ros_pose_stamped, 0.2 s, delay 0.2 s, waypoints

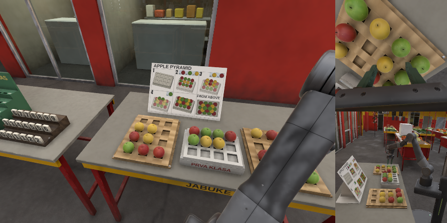R 598 -174 84, 3 18 -98, -38 -91 -17, 67. Base. Camera -95 48 626, 67 45 -59, 56 -83 0
pose: {position: {x: 0.5979, y: -0.1735, z: 0.0844}, orientation: {x: -0.977, y: 0.192, z: 0.004, w: 0.090}}
gripper: {position: 0.0669}
base: {forward: 0.0000, left: 0.0000, turn_left: 0.000}

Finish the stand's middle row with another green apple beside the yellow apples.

pose: {position: {x: 0.6155, y: -0.2172, z: 0.0704}, orientation: {x: -0.977, y: 0.192, z: 0.005, w: 0.096}}
base: {forward: 0.0000, left: 0.0002, turn_left: 0.000}
